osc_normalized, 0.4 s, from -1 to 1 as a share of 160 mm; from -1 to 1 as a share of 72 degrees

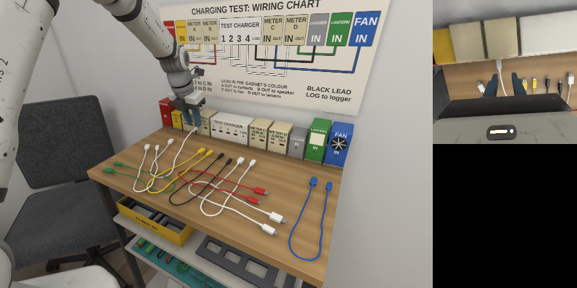R 606 -317 81, 19 -17 -97, -69 -72 0, 30. Base. Camera -108 -260 398, 85 -16 -50, -21 -98 -5

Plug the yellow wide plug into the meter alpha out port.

[-0.387, -0.037, -0.016, -0.006, 0.001, -0.061, 0.46, 0.000, 0.000, 0.000]
